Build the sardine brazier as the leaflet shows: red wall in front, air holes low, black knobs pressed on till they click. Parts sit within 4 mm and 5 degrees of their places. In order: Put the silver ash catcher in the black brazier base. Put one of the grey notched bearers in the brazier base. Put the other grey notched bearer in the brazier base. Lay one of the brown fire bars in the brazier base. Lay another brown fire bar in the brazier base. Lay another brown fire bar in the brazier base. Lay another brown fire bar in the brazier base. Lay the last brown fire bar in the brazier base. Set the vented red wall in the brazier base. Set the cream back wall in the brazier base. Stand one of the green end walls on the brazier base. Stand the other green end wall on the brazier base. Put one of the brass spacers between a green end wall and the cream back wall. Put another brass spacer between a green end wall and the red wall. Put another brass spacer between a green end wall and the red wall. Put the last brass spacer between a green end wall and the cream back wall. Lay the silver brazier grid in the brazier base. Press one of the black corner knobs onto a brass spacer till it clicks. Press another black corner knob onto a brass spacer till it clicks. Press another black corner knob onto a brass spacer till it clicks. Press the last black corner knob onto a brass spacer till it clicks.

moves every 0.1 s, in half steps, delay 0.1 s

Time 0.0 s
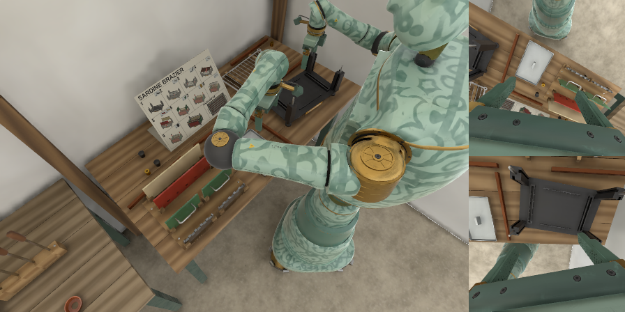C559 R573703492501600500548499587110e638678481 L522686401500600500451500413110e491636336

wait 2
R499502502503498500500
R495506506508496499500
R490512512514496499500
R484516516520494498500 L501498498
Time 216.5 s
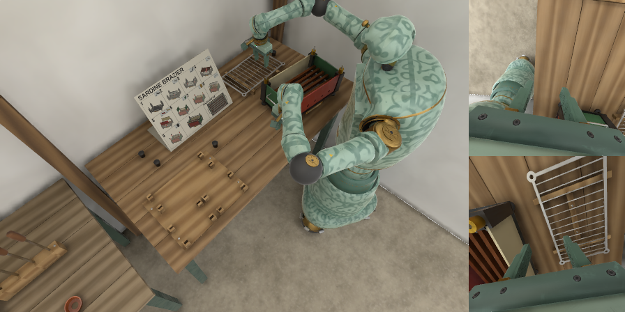C559 R526739532508599506440500580060e590679553 L543733417500600500438500579050e547676345

R493518531499564504500
R493518531499564504500
R494520529498566506500
R494522529499564507500
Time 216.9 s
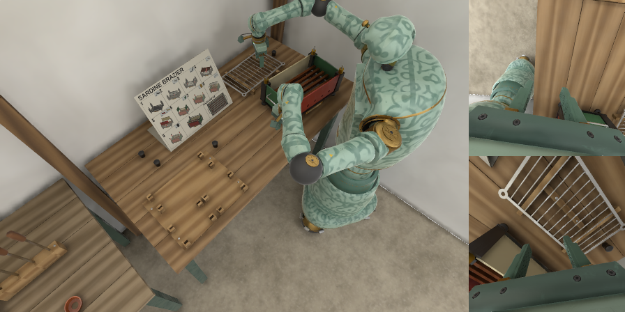C559 R525743539507600501489500599060e591681555 L543733417500600500438500579050e547676345

R494520529501564506500
R494522529502564504500
R494524529502564504500
R496526527502564504500
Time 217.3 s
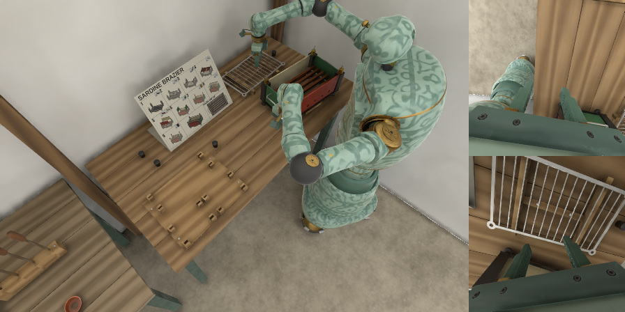C559 R523748545503600499535499594060e592682556 L543733417500600500438500579050e547676345

R497528523502564504500
R496528517502560504500
R497518510502538504500
hold
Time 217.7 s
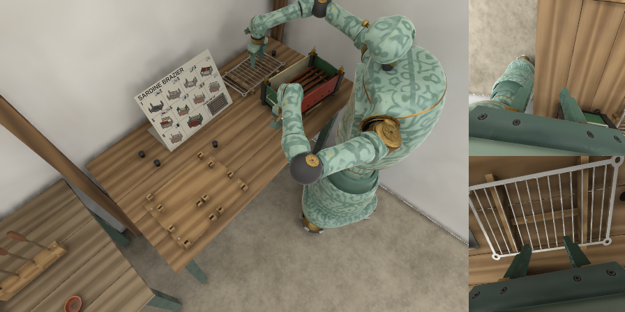C559 R522754549501600500567500574060e592683556 L543733417500600500438500579050e547676345

R501498498502502501500
R501498498
R500498500500500500500
hold
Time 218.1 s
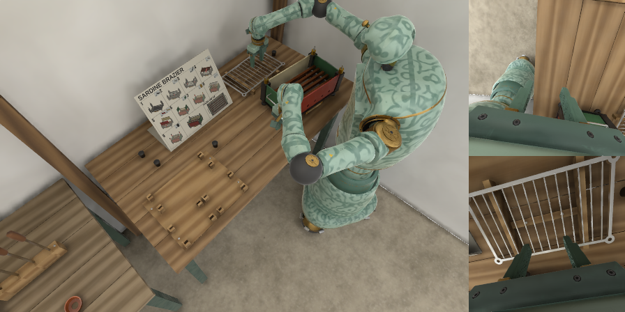C559 R522754549500600501569500572060e593683556 L543733417500600500438500579050e547676345

hold
R487524513
R474552522
R470576524
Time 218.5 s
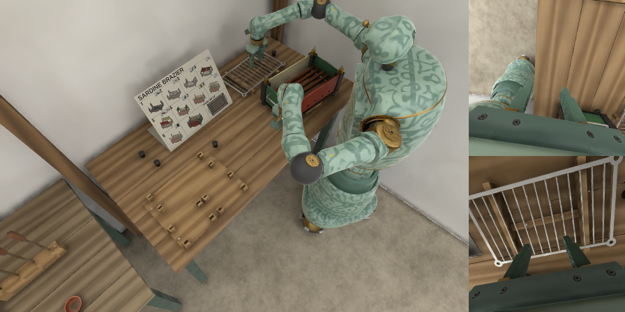C559 R520757551500600500569500572060e592684556 L543733416500600500438500579050e547676345

R476580519
R488570511
R497552503
R500528500
